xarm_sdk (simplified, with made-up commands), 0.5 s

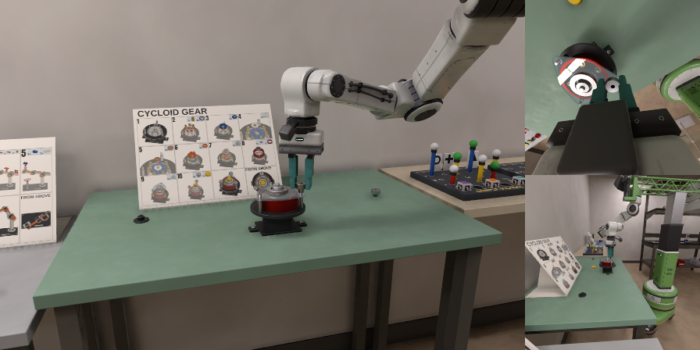R 561 266 120, -1 0 -100, -49 -87 0, 25. Base. Camera -262 557 389, 93 -23 -28, -24 -97 -1
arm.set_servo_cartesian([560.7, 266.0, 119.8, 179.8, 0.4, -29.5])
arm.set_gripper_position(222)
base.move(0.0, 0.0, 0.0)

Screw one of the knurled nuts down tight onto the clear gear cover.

arm.set_servo_cartesian([561.4, 266.1, 119.5, 179.8, 0.4, -6.9])
arm.set_gripper_position(357)
base.move(0.1, -0.2, 0.0)
